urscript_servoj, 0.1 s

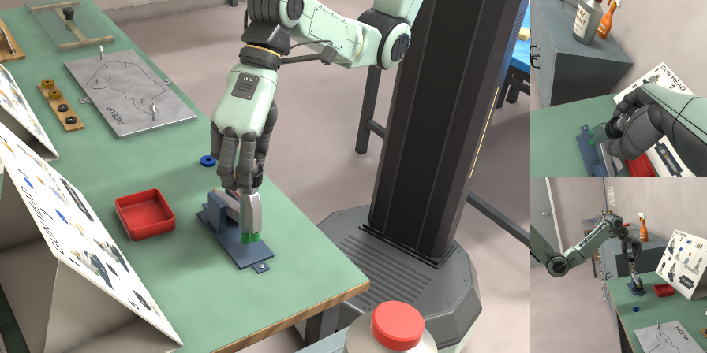R joints 5 22 99 12 -87 -17, 691 8 173, -1 1 -100, 96 26 -1, 48, tips 20 22 149, 31 89 150, 8 89 150, -13 48 79. Torso joints 684. Base. Camera 1302 503 747, -64 -48 -60, -63 77 5
servoj([0.0897, 0.3926, 1.7271, 0.2170, -1.5143, -0.2989])
rq_move(148)
set_thumb([0.020, 0.022, 0.149])
set_index([0.031, 0.089, 0.150])
set_middle([0.008, 0.089, 0.150])
set_ring([-0.013, 0.048, 0.079])
set_torso([0.684])
set_base([0.000, 0.000, 0.0000])

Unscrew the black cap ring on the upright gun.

servoj([0.0128, 0.3649, 1.7688, -0.0202, -1.4960, 0.0286])
rq_move(147)
set_base([0.000, 0.000, -0.0003])
